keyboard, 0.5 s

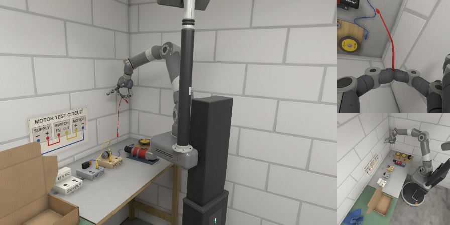R -347 267 1674, -28 90 34, -93 -34 14, 0, tips 0 -11 159, 30 103 173, 0 7 162, -30 95 176. Base. Camera 1561, 1 22 98, 100 -3 0

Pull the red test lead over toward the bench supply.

-
